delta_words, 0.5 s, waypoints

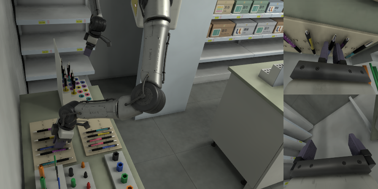R -230 728 1389, -31 95 0, -1 0 -100, 94. L -249 844 745, -32 94 -13, 39 0 -92, 17. Base. Camera 871, 7 59 80, 99 -12 0

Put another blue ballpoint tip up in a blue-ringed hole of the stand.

R left 1 up 1 tipright 1 L up 2 tipaway 0 close 17 B500500500
